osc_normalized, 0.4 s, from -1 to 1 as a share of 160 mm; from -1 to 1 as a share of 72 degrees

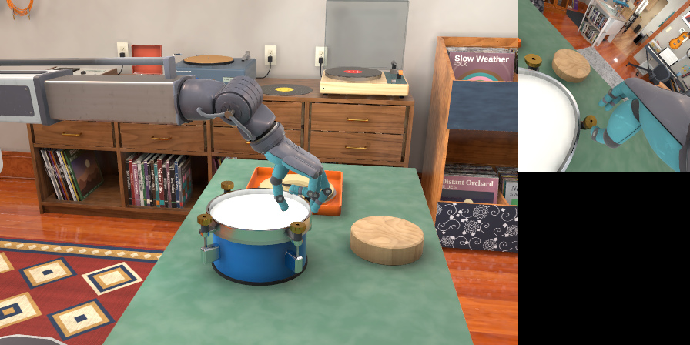R 759 -452 179, 0 0 -100, 98 -21 -1, 40, tips 15 20 122, 23 75 123, 6 75 123, -9 31 79, -18 32 70. Base. Camera 449 -1343 592, 24 91 -35, 97 -25 0

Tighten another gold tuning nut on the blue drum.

[0.000, -0.006, -0.101, 0.000, 0.000, 0.000, 0.13, 0.000, 0.000, 0.000, 0.000, 0.000, 0.000, 0.000, 0.000, 0.000, 0.000, 0.000, 0.000, 0.000, 0.000, 0.000, 0.000, 0.000, 0.000]
